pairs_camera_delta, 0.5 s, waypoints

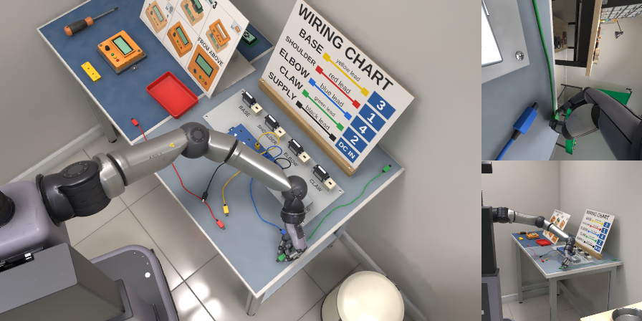R 119 262 1281, -51 70 50, 64 70 -31, 3, tips 13 29 103, 13 51 104, 5 37 54, -8 35 49. Base. Camera 1286, 2 -42 -91

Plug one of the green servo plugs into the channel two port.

position x=-41 y=-6 z=-104 rotation rx=+3.6 ry=+11.3 rz=+9.2 grip=-3 thumb thumb_x=+1 thumb_y=+4 thumb_z=+0 index index_x=+1 index_y=-5 index_z=-1 middle middle_x=+0 middle_y=+0 middle_z=+1 ring ring_x=+0 ring_y=+0 ring_z=+0 | base forward=+0 left=+0 turn_left=+0.0
